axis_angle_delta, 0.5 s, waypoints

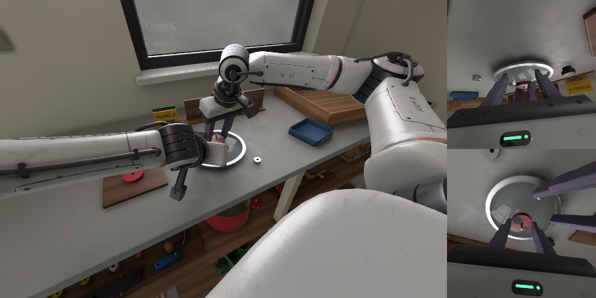R 488 -354 49, 34 -6 -94, 16 99 0, 53. L 441 -293 37, 43 -58 -69, 81 59 0, 70. Camera 131 -57 377, 57 -53 -63, -68 -73 0

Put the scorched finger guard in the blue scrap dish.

right position: 0.1 -0.1 2.8; rotation: 0.53 0.34 -0.78 0.3; gripper: 4.7
left position: -0.1 0.1 -1.1; rotation: 0.62 0.79 -0.05 1.3
